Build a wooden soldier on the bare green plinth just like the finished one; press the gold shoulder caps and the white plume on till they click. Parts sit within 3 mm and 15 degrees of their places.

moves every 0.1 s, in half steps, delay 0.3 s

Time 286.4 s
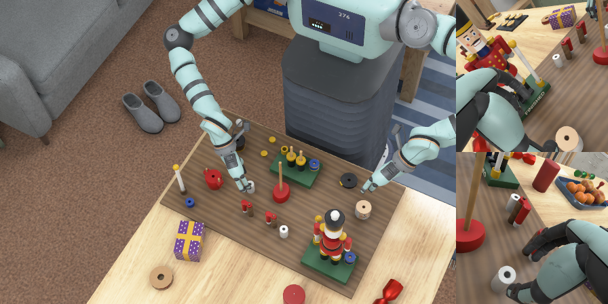C559 R473916478526597505514501401040t513513605i520566606m505566606e432853565 L561891458483597520576500565041t513497597i513424598m505464562e653815484

R513522506t500504500i500493500m501495500
R510514506t500504500i500493500m500494500
Rt499505500i500493500m500494500
Rt499505500i500493500m500494500
Rt500500499i500498500m500494500
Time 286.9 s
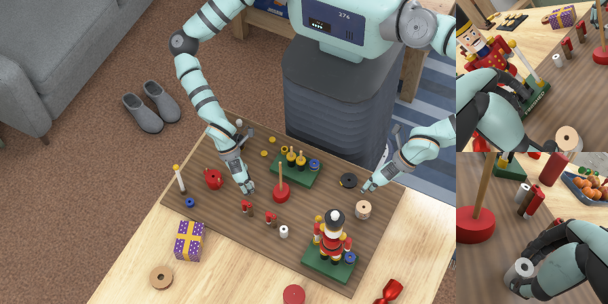C559 R475925479526597504514500401025t513520605i520556606m506557606e435859565 L561891458483597520576500565041t513497597i513424598m505464562e653815484

Rt501504499i500496499m500498499
Rt501509498i499495498m500497498
Rt501514496i499494497m499497497
Rt501514497
Ri499493498m500495498
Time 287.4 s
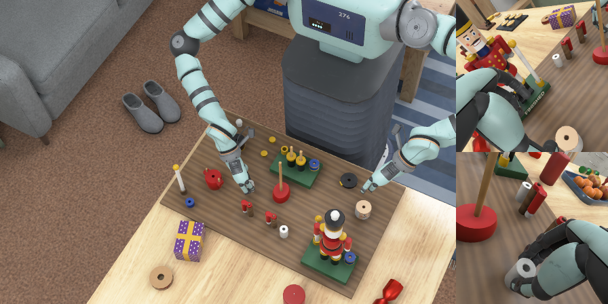C559 R475925479526597504514500401019t513520605i520551606m506551606e435859565 L561891458483597520576500565041t513497597i513424598m505464562e653816484

Ri498492498
hold
R506498503
hold
hold
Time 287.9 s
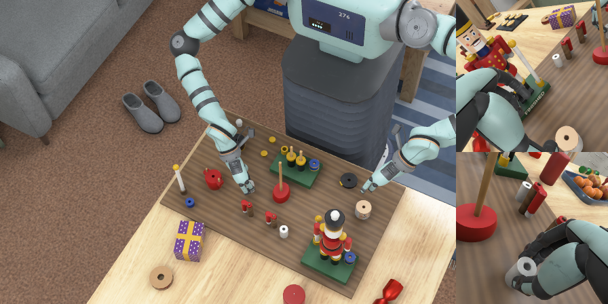C559 R475926479526597504514500401017t512523605i521552606m506552605e435859565 L561891458483597520576500565041t513497597i513424598m505464562e653815484

R506474503
R510448506
R529430518
R552420530
R573420539
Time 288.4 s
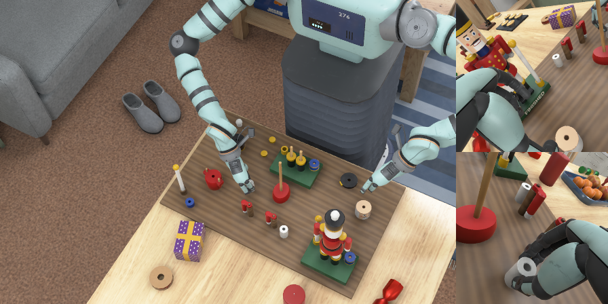C559 R475923478526597503514500401017t512522605i520551606m506552605e434858565 L561891458483597520576500565041t513497597i513424598m505464562e653816484

R585426548
R589428551
R588432549
R579446542
R564462535
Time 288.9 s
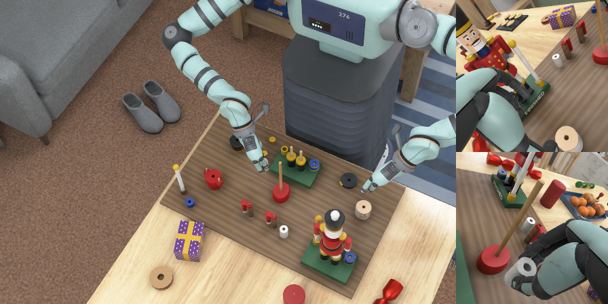C559 R489903487525597503513499401017t512522605i520551606m506552605e430851566 L561891458483597520576500565041t513497597i513424598m505464562e653815484

R541488523
R522512510
R509518504
R504514502t503513497m499495498
R505508502
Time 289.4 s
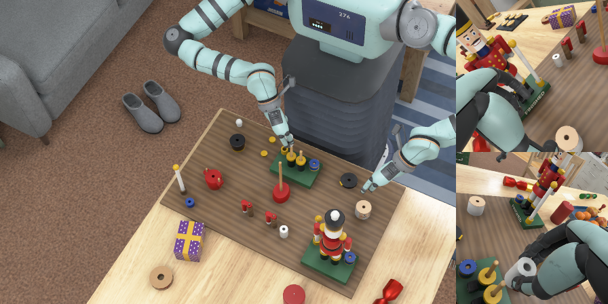C559 R505890496525597503514499401017t512522605i520551606m506552605e432849561 L561891458483597520576500565041t513497597i513424598m505464562e653816484

hold
hold
hold
hold
R505502502
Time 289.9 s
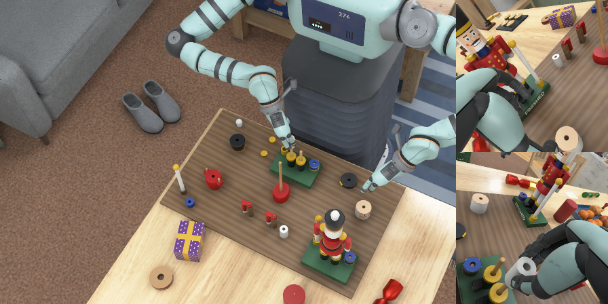C559 R506893497526597503514500401017t513522605i520552606m505551605e433852561 L561891458483597520576500565041t513497597i513424598m505464562e653816484

R505506502498502501500t500512496i499491497
R505510502
R506514503
R506524503
R505536502
R504550502
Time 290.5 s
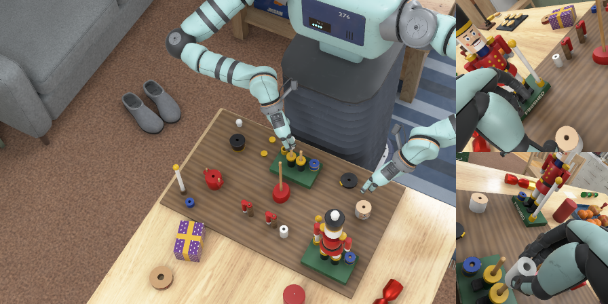C559 R507895497526597502513499401016t513522604i520551606m505551605e434853561 L561891458483597520576500565041t513497597i513424598m505464562e653816484

R504556502
R505542502
R505520502
R504508502
hold
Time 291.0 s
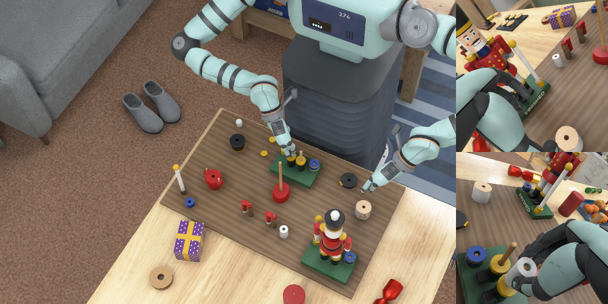C559 R507906497526597503513499401016t512522604i520551606m505551605e436860564 L561891458483597520576500565041t513497597i513424598m505464562e653816484

hold
hold
Lt500501502i500498502m500500504
Lt501505505i502494505m499498518
Lt503510506i504491506m499481536
Rt502512498m500496499 Lt501511504i506490504m500453538
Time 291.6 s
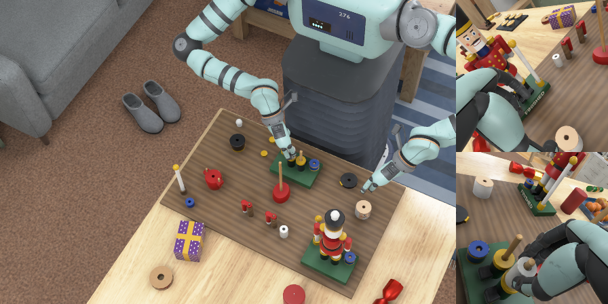C559 R507908497526597502513499401016t512522604i520551606m505551605e437862565 L561891458483597520576500565041t513497597i513424598m505464562e653816483

Lt500507502i505496502m501454525
Lt498503500i503498500m501468508
Lt499501500i502499500m501484500
hold
Rt501510498i499493498m500497499 L503502501t500494501i500502500m500501499
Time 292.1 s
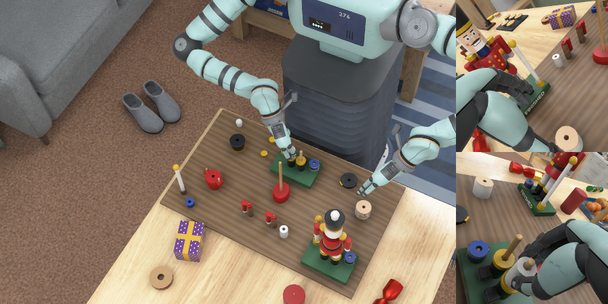C559 R507908497526597502513499401016t513522605i520551606m505551605e437862565 L561891458483597520576500565081t514510603i519412605m505421606e653816483

Rt501504499i499497499m500499499 L482510505500492500500t500489501i500508501m500509499
Rt500499500i500501500m500501500 L455518510500482500500t500488501i500513501m500511500
Rt500499500i500501500m500501500 L423526509500470500500t500488500i500512500m500512500
Rt500498500i500502500m500502500 L398532510498458501500t500489500i500510500m500512500
Rt500498500i500502500m500503500 L387534500498452501500t500494500i500505500m500507500
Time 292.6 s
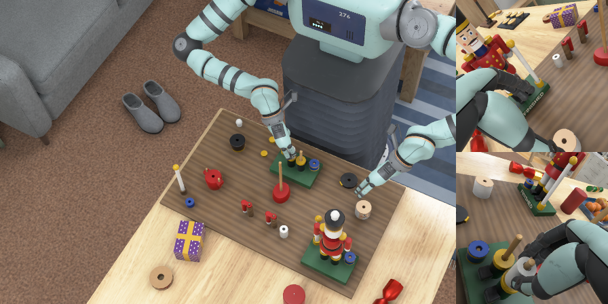C559 R507908497525597502513499401017t513522605i521551606m505551605e437862565 L559892458483597520574500567076t513505605i520416605m505416605e652818482

Rt500495500i500506500m500506500 L390534489498454501500t500495500i500502500m500502500
Rt500491499i499512499m500511500 L395536477498454501500t500499500m500502500
R505498502t500487500i499516499m500515500 L399538463498454501500t500497500i500504500m500503500e346572479
R503486501t500485500i499517499m500517500 L404536449498454501500e345552491
R495472503t500490500i500512500 L411536440498456501500t500499500i500500499m500501500e348542504
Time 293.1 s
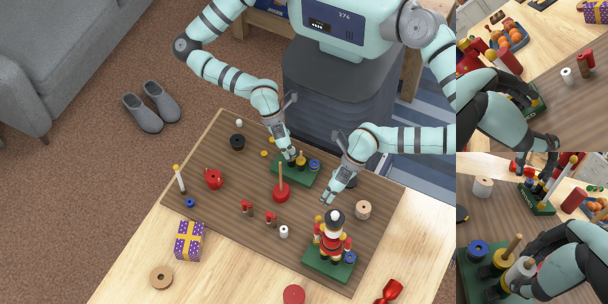C559 R507909497525597502513499401024t513519605i521555606m505555605e437862565 L531901458477597512545499589049t513491605i520429606m505430605e629844469

R473464513501502502500t500496500m500507500 L432540449500464500500t500495499i500502499m500503499
R449460524501508502500 L456544463500476500500t499500500i500501500m500501500
R427466534500512500500 L480528481498488501500t500496499i500504500m500503499
R413476545500516500500e448438591 Lt500501500i500501500m500499500
R406480549502518499500 Lt500501500
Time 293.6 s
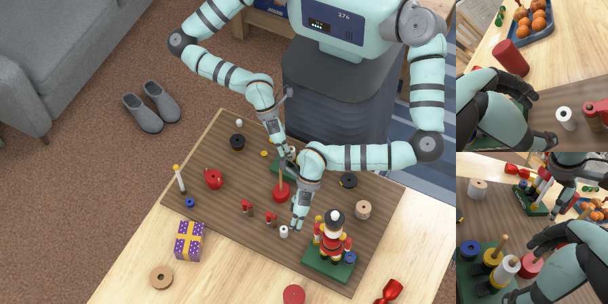C559 R503903497525597502512499401060t512503605i520575605m505575605e434858566 L506911444474597502505499600043t513488605i520432605m505433605e596858468

R403482548503516501500 L505500502
R402482546503516501500
R406482544502516499500
R414484542501516502500
R427486537501514502500
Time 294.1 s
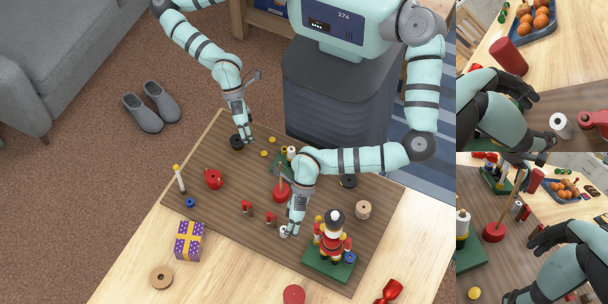C559 R475895510525597498496499400060t512503605i520576605m505575605e422842589 L502915441474597500500500600041t513487604i520434605m505433605e592860469

R450490529503510501500
R472494516503506501500
R491498508
hold
R507502501500500500500
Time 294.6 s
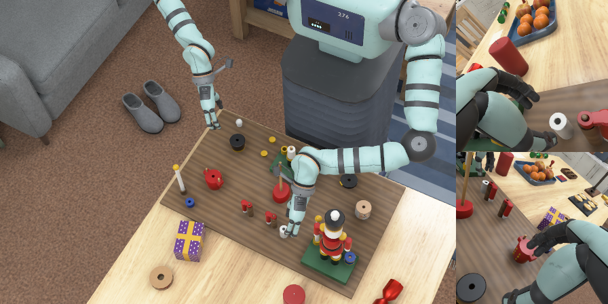C559 R454891519525597496484500401060t512503605i520576605m505575605e421825609 L502915441474597500500500600041t513487604i520434605m505433605e592860469

hold
L504502502t500498500i500502500m500502500
R508500502 L498516501t500495500i500505500m500504500
L492532502m500504500
L490536503t500496500i500504500m500504500
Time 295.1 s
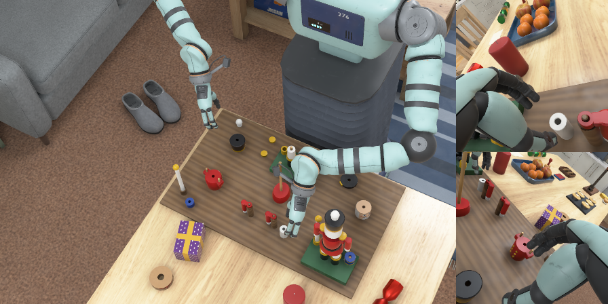C559 R452891520525597496483500402060t512503605i520576605m505575605e422823610 L502915441474597500500500600041t513487604i520434605m505433605e592860469

L494534501t500496500i500504500m500504500
L497528502i500504500m500504500
L499518503t500496500i500504500m500504500
L502510503t500496500i500504500m500504500
Lt500496500i500504500m500504500
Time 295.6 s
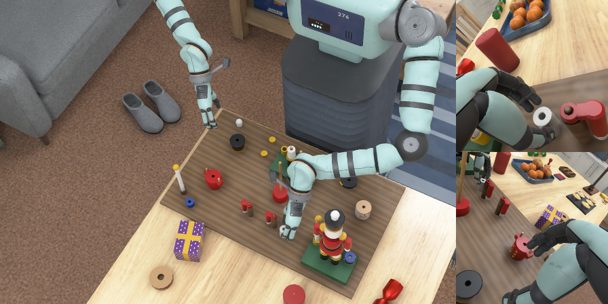C559 R452891520525597496483500402060t512503605i520576605m505575605e422823610 L500923441474597500500500600031t513482604i520439605m505439605e588863471

Lt500496500i500504500m500504500
Lt500496500i500504500m500504500
Lt500501500i500504500m500502500
Lt500498499i499500500
Lt500493498i500501499m500502499
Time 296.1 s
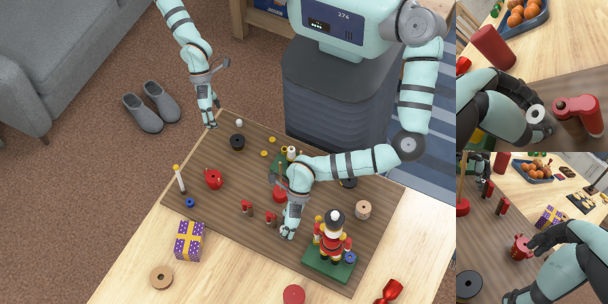C559 R452891520525597496483500401060t512503605i520576605m505575605e422823610 L499926441474597500500500600019t513477605i520446605m505445605e587864472

Lt501488497i499502499m500503498
Li500504499m500504498
Lm500505498
Lt500491498i499505499
hold
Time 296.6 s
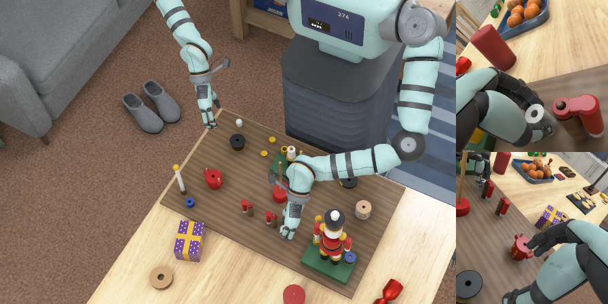C559 R452891520525597496483500401060t512503605i520576605m505575605e422823610 L499926441474597500500500600017t513475604i520446605m505445605e587864472

hold
L505498502
hold
L504498502
L504488502e469490502
L504464502e474480494
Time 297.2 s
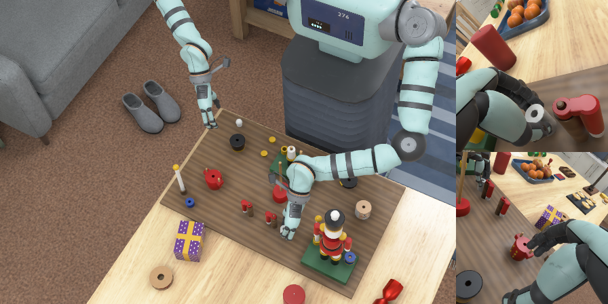C559 R452891520525597496483500401060t512503605i520576605m505575605e422823610 L499926441474597500500500600016t513475604i519447605m505445605e587864472

L506438506e482474489
L509414516500504500500e491468484
L513408532500514500500e499466482
L518420556500524500500e509472483
L526438577499534498500e516478488
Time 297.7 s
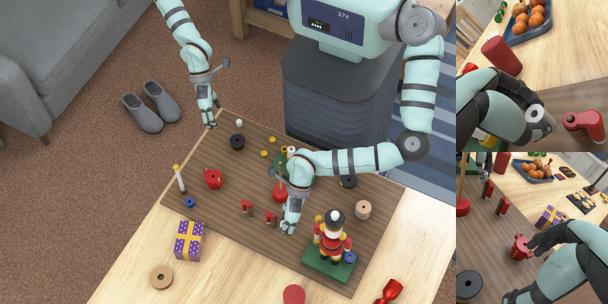C559 R452891520525597496483500401060t512503605i520576605m505575605e422823610 L499916442474597500500500600016t513475604i519447605m505445605e588861470

L531454595500542500500e518484492
L534464609502548499500e519486494
L535468614502550499500e513488495
L534470609502548499500
L531476600502544499500
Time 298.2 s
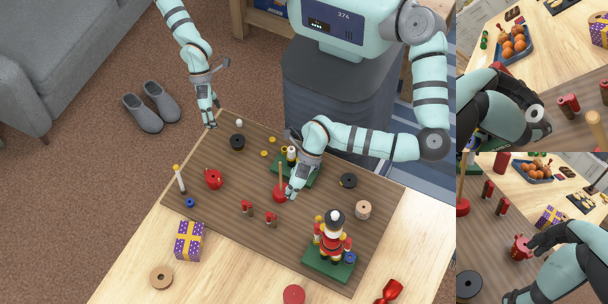C559 R452891520525597496483500401060t512503605i520576605m505575605e422823610 L505897462475597507530501595016t513475604i519447605m505445605e599853466

L525484585502538499500
L520496564502528499500
L516508544502520499500
L511518524502512499500
L506518510
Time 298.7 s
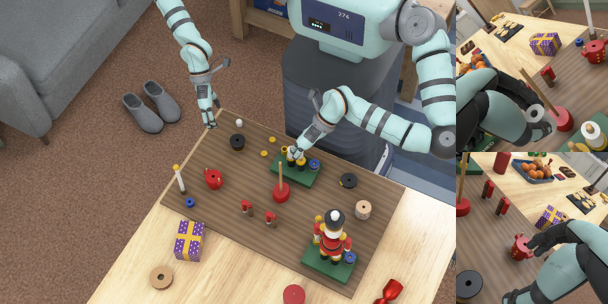C559 R452891520525597496483500401060t512503605i520576605m505575605e422823610 L513890488480597516565501576016t513475604i519447605m505445605e607851465

L505508504
hold
hold
L503504501498500501500
L503508501
L504510502498500501500
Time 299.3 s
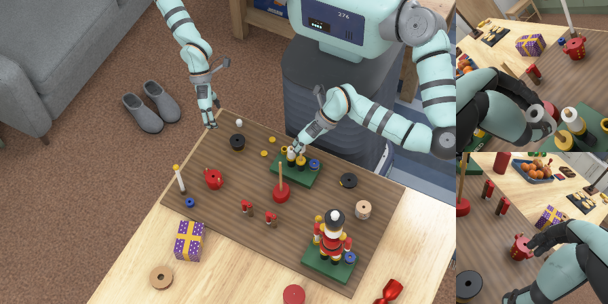C559 R452891520525597496483500401060t512503605i520576605m505575605e422823610 L514893493482597518570500571016t513475604i519447605m505445605e608853466

L504514502
L504526502498500501500
L503536501
L504550500
L505558502e482526513
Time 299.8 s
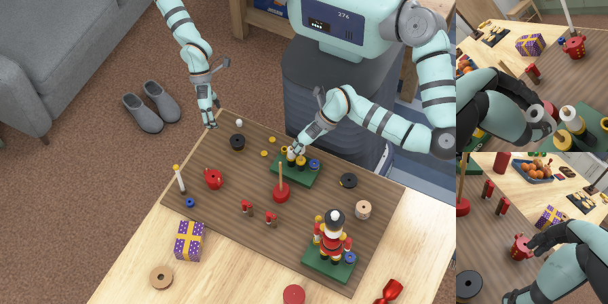C559 R452891520525597496483500401060t512503605i520576605m505575605e422823610 L514896493482597517570501571016t513475604i519447605m505445605e608855467

L503542501
L503520501
L504508500
L504502500
hold
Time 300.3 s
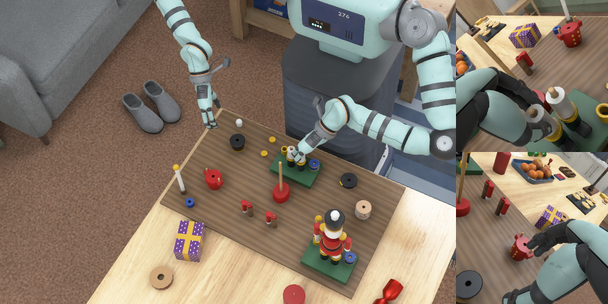C559 R452891520525597496483500401060t512503605i520576605m505575605e422823610 L514908493481597516570502571016t513475604i519447605m505445605e609861470

hold
Rt500499500m500499500
Rt500496500i498504500m499489497
Rt500492500i495509500m499471485 Lt499491498i500504499
Rt500489499i494511499m500466469
Rt501490498i495509498m501474465
Rm501488475
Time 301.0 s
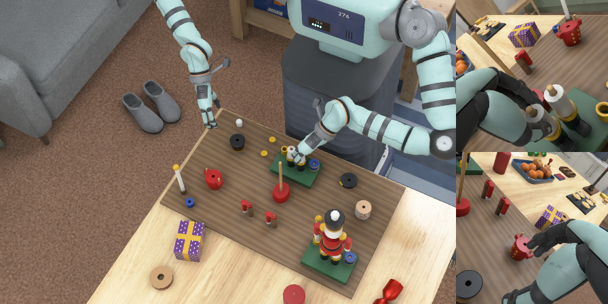C559 R452891520525597496483500401060t512502605i520577606m505573605e422823610 L514908493481597516570502571016t513475604i519447605m505446605e609862471

Rt500497499
Rm500499494
Rm500500496
R511506491500494500500t500510501i499495501 Lt500495499i500502500m500502500
R516514472502484499500t500509502i499491502 Lt500499500i500501500m500501500
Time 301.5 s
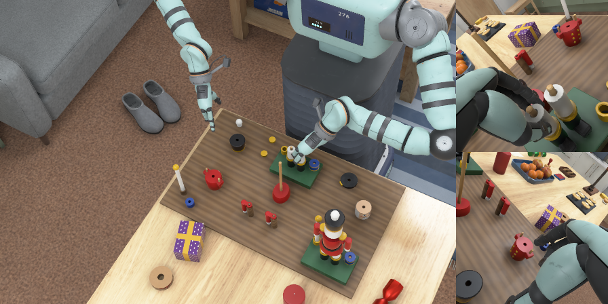C559 R452891520525597496483500401060t513490603i513589604m505536566e422823610 L514908493481597516570502571016t513475604i520447605m505445605e609862471

R522522446502470496500t500509502i500494502m500500499 Lt500501500i500499500m500499500
R531532420502458496500t500503500i500498500 Lt500502500i500498500m500498500
R538536409501452497500t500501500i500498500 Lt500502500i500497500m500498500
R544536411501448497500t500504501i500493501m500500499 Lt500503500i500497500m500497500
R549536417502448496500t500509501i500492501m500500497 Lt500508500i500491500m500492500
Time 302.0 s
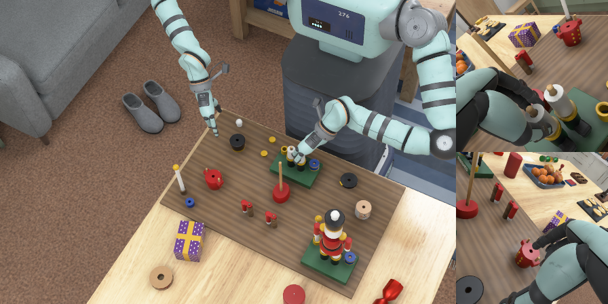C559 R454893515527596499492501400050t513497604i512583605m505536563e420828603 L514908493481597516570502571018t513476605i520447606m505445605e609862471

R558536423501448497500t500510501i500493500 Lt500513500i500487500m500487500
R566536430500448496500m500500497 L505492502t500517500i500483500m500483500
R571536439500448496500i500500499m500500497 L508478498m500488500
R578536447501448497500i500503499 L521466484
R585538452501448497500m500500497 L544462464500502500500
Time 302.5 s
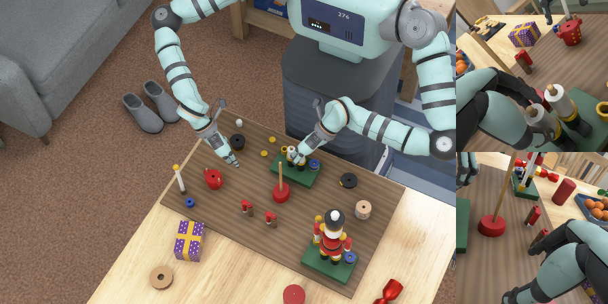C559 R465905489527595516543503410035t513506606i513570608m505537560e426843572 L514909493481597516570502571035t513484605i520437606m505436605e609862471

R589534459501450497500i500504499 L565466445500504500500
R585530468501456497500i500504499m500500498 L581474431503506501500
R570524477502464499500i500504499m500500498 L589478426503506501500e578418504
R547514489500476500500i500504499 L594480431500504500500e571418512
R526506501500488500500i500504499m500501498 L595480432500504500500
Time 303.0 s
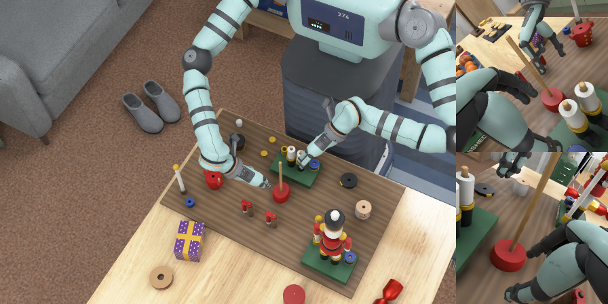C559 R486915474520593530582501443029t513510606i513566608m505537556e449855543 L522900485482597516571502570059t513497605i520425606m505424605e620851468

R510500506i500504499 L597482436502506499500
Ri500504499 L595482441
Ri500504499 L590484449503504501500
Ri500504499 L569488463
Ri500504499 L534494483500502500500
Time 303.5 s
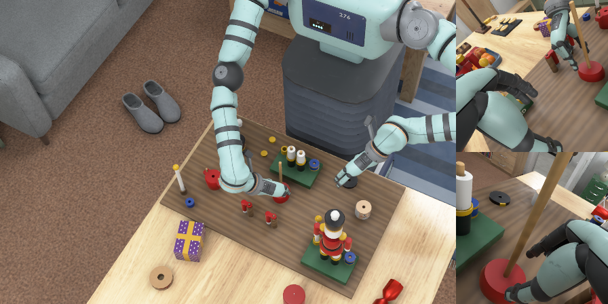C559 R497920470516592535592500460030t513510606i513566608m505537553e468856531 L548894466483597519575501566060t513497605i520425606m505424605e646826476

Ri500504499
Ri500504499
Ri500504499
Ri500504499
Ri500504499 L505502502
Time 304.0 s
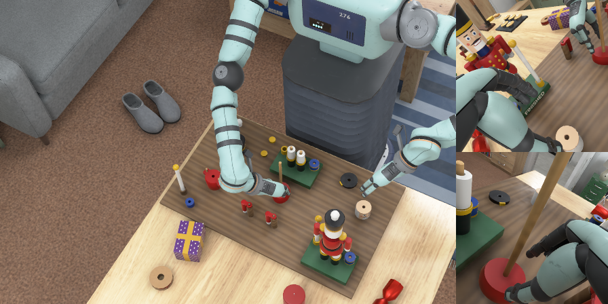C559 R497920470515592535592500460030t513510606i513566608m505538553e468856531 L561891458483596520576500564060t513497605i520425606m505424605e653815484

Ri500504499 L505504502
hold
hold
hold
hold
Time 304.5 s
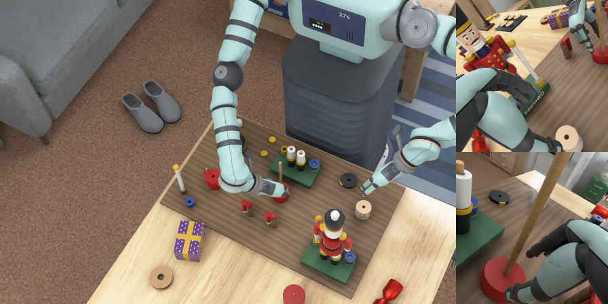C559 R497920470515592535592500460030t513510606i513566608m505538553e468856531 L561892458483597520577500564060t513497605i520425606m505424605e653815483

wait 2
R505512518498500501500t500495499i499514497m500499510
R507528524i499514497
R505520518i499512497
Rt500500499i500507498
Rt500502499i500505498
Rt500503499i500504498
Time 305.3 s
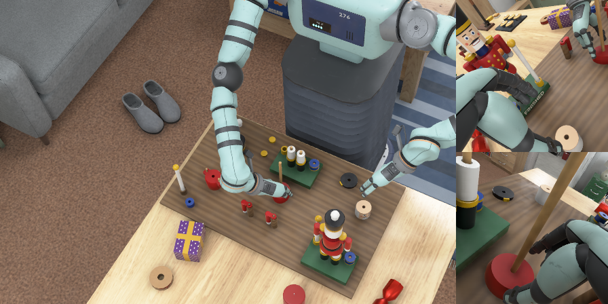C559 R497924472515593534592500460037t512506605i513575607m505536561e467858533 L561892458483597520577500564060t513497605i520425606m505424605e653815483

Rt500504500i500508498
Rt500505500
hold
Rt500504500
hold
Rt500502500
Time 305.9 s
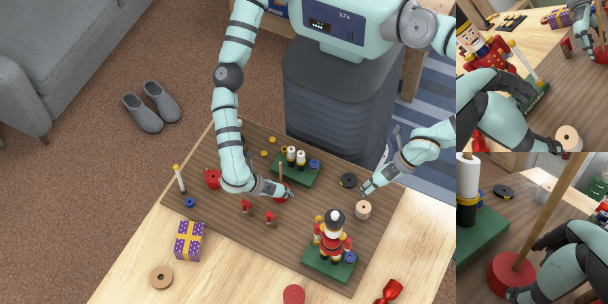C559 R497924472515593534592500460037t513509604i513580607m505537563e468859533 L561892458483597520577500564060t513497605i520425606m505424605e653815483

Rt500502500
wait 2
Rt500482500i500499500
hold
R503494510
hold
R505492509
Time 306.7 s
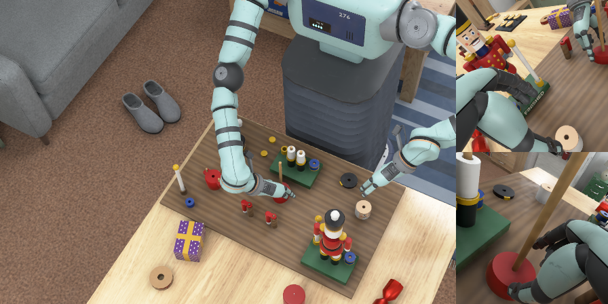C559 R497924472515593534592500460033t513514604i513583606m505537563e468859533 L561892458483597520577500564060t513497605i520425606m505424605e653815483

R503488505
R499480503
R498472501499500503500
R499474503
hold
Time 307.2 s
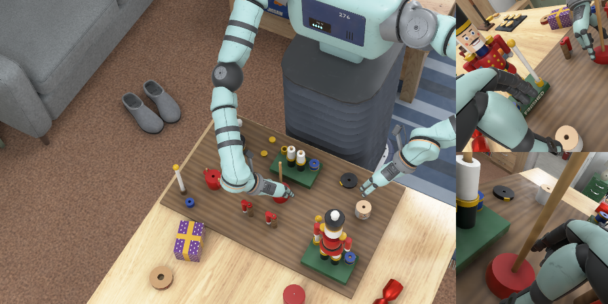C559 R497923471515593534592500460049t513496604i513579607m505537563e467858533 L561892458483597520577500564060t513497605i520425606m505424605e653815483

R504494507
hold
hold
R508514514t500506500i500502498
R509532520500500500500
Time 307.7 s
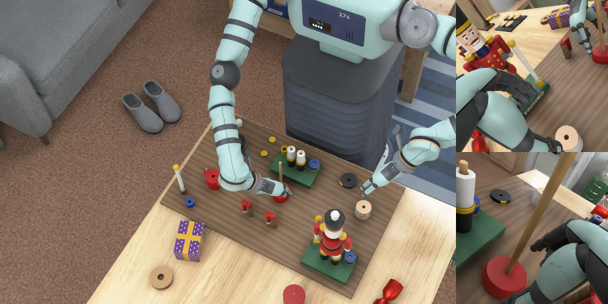C559 R496920470514593534592500460049t513496604i513579607m505537563e466856532 L561892458483597520577500564060t513497605i520425606m505424605e653815483

R510534522t500505500i500501499
R510530522500500500500t500505500i500497499
R508522518t500505500i500495500
R507514517
Rt500504500i500494500
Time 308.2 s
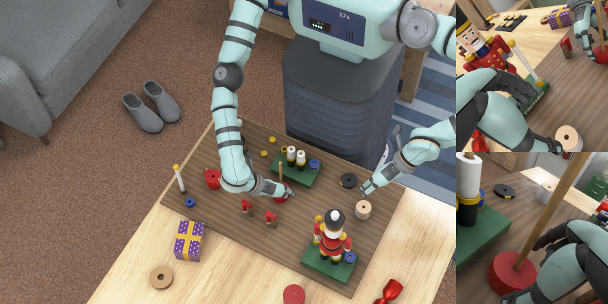C559 R498926472515593534592500460044t513502604i513580605m505537563e468859533 L561892458483597520577500564060t513497605i520425606m505424605e653815483

R503498510t500503500
Rt500503500i500495500
R505494509t500503500i500495500
Rt500503500i500495500
Rt500501500i500499500
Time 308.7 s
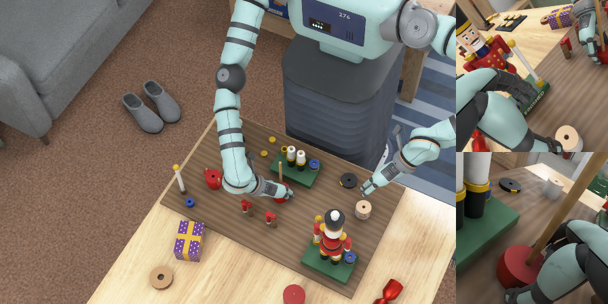C559 R498930474515593534592500461034t513508604i513572605m505537563e469862534 L561892458483597520577500564060t513497605i520425606m505424605e653815483

Rt500505500i500495500m500500499
Rt501511499i501489499m500500497
Rt501514499i501486499
Rm500500497
R503492510t501515498i501486498m500500497
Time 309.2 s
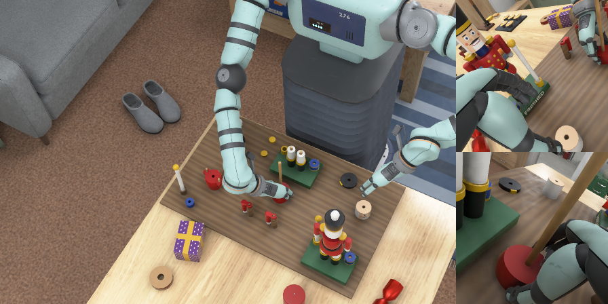C559 R498930474515593534592500461031t512509605i513569605m505537562e469862534 L561892458483597520577500564060t513497605i520425606m505424605e653815483

R502484508
R504476507500504500500m500500497
R506458510498518501500e445486520
R507442517498532501500
R508430523500540500500m500500498
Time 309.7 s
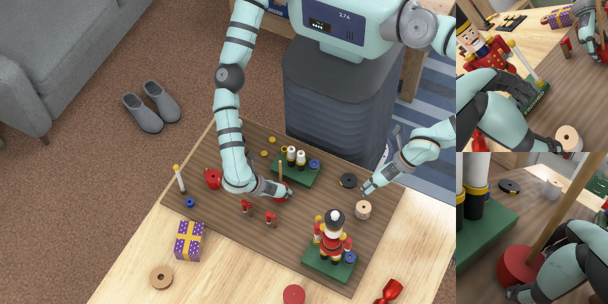C559 R498928474515593534592500460029t513511605i513568605m505537558e468861534 L561892458483597520577500564060t513497605i520425606m505424605e653815483

R512422525502548499500
R515420526502552499500
R515422526500552500500m500501498
R517430525500550500500
R518442527502550499500
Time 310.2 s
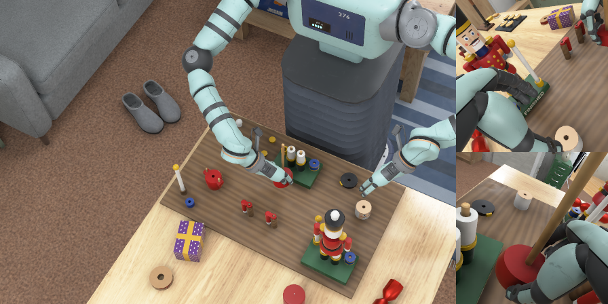C559 R500911478525593526572500430029t513511604i513568605m505537554e446854545 L561892458483597520577500564060t513497605i520425606m505424605e653815483

R519454529502552499500
R519466529502552499500
R519478529502550499500
R519488529502550499500
R518498527502552499500
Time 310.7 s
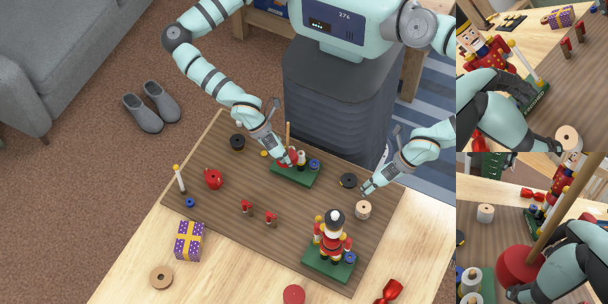C559 R503896484534593512535500406029t513511604i513568605m505538553e433838553 L561892458483597520577500564060t513497605i520425606m505424605e653815483

R518508527500552500500
R518514524500550500500
R518516524500548500500
R516516521500542500500
R514516517502534499500
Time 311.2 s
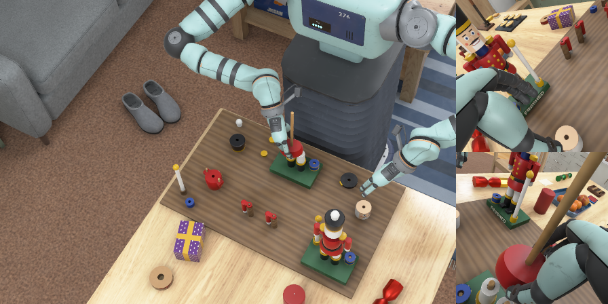C559 R507893491537593492482499402029t513511604i513568605m505538553e434847557 L561892458483597520577500564060t513497605i520425606m505424605e653815483

R512514514501524502500
R509512508501514502500
R506510506
hold
hold
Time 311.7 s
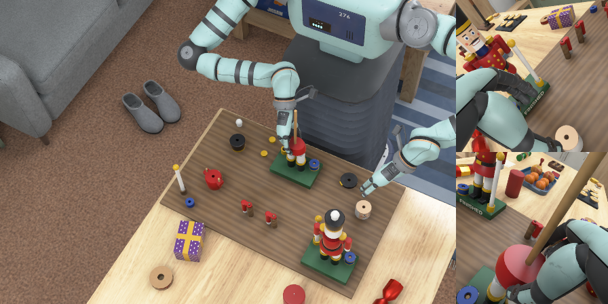C559 R510897495533592481452499413029t513511604i513568605m505538553e441859555 L561892458483597520577500564060t513497605i520425606m505424605e653815483

R505500502
R505502502500502500500
R508502502
R509506504502502499500
R509508504
R508510502
